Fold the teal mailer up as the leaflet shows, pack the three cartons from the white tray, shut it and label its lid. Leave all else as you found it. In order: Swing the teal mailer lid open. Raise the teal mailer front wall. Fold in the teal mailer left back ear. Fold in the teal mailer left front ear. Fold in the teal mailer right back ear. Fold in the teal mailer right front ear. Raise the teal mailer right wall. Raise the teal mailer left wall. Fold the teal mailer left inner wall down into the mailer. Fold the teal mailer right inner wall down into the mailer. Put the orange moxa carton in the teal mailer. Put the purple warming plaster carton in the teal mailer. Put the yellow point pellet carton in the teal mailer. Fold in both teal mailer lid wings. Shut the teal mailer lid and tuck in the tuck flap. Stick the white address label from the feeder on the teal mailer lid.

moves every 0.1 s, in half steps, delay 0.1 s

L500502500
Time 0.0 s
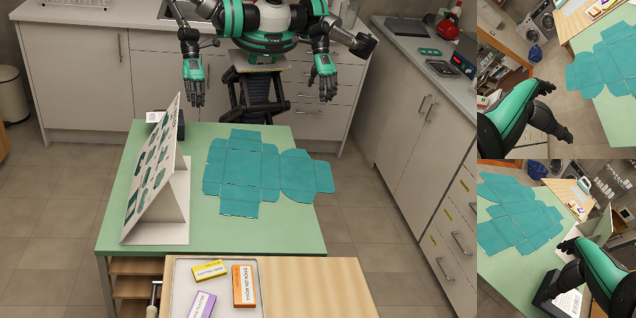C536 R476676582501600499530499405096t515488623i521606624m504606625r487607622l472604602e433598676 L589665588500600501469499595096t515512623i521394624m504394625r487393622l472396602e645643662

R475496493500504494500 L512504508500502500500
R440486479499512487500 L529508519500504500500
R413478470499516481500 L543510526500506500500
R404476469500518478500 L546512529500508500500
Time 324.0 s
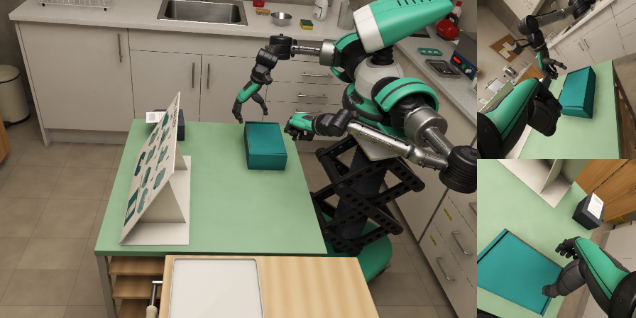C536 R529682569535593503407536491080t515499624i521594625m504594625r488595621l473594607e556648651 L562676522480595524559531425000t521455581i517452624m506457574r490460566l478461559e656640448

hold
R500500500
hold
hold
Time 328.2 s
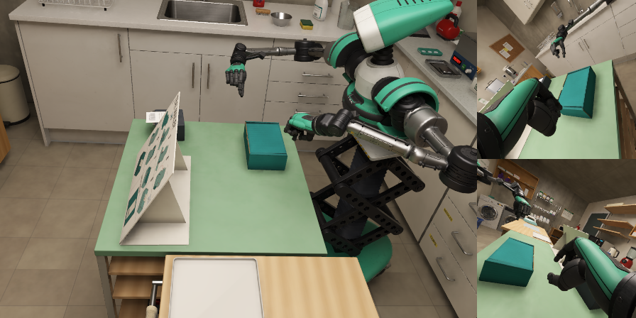C536 R518680606512574434484436425015t515525624i515568625m506544575r490540566l479539560e589665689 L562676522480595524559531425000t521455581i517452624m506457574r490460566l478461559e656640448

R527500569476468516500e502542484
R528500575476468516500e497546477
R529504579477466513500e492540475
R527506573479470513500
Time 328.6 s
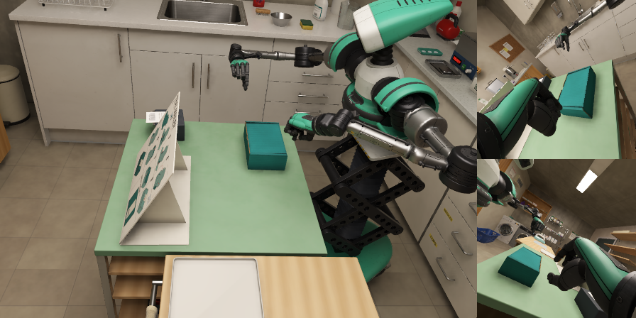C536 R523678621518564425507423436015t515525624i515568625m506544575r490540566l479539560e590671687 L562676522480595524559531425000t521455581i517452624m506457574r490460566l478461559e656640448

R518506545488480507500
R509504516
hold
R501502497502498499500
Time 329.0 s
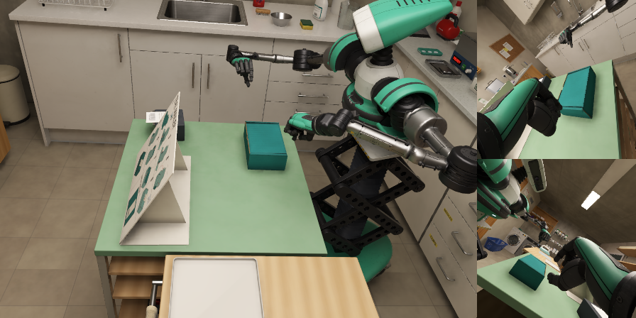C536 R526679629524559423517419444015t515525624i515568625m506544575r490540566l479539560e589675684 L562676522480595524559531425000t521455581i517452624m506457574r490460566l478461559e656640448

hold
R500502500 B499497502
B496493506
B493487511
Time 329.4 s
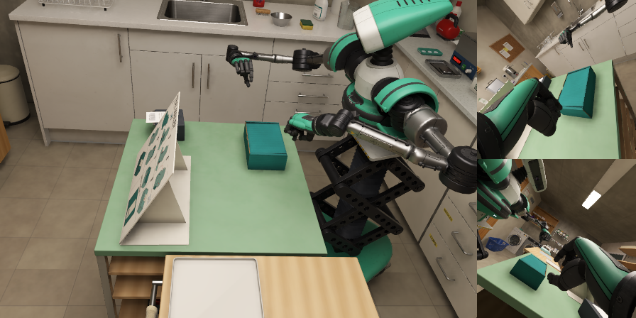C536 R526679628525559423518419444015t515525624i515568625m506544575r490540566l479539560e589675684 L563676522480595524559531426000t521455581i517452624m506457574r490460566l478461559e656640448

B491482515
B488477519
B486472523
B484468527
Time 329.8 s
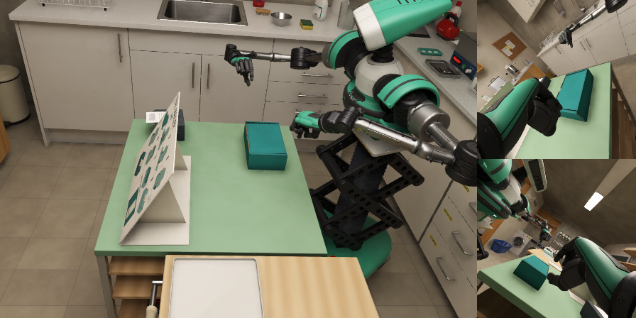C536 R526679631528559424520419444015t515525624i515568625m506544575r490540566l479539560e587675689 L567676526479595523562531428000t521455581i517452624m506457574r490460566l478461559e663640456

B482464530
B480460533
B479456536
B478454538
